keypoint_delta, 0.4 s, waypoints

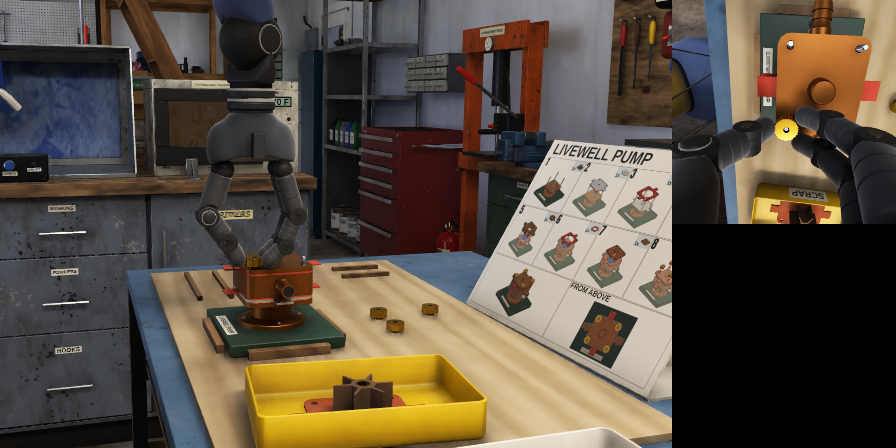R -105 197 983, 0 100 0, 95 0 30, 18, tips 0 -21 177, 15 21 178, -15 19 178. Base. Camera 331, 0 16 99, 100 -1 0

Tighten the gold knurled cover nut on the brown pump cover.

R499500500505500513499500487t500504499i500499500m500497499 B500500500
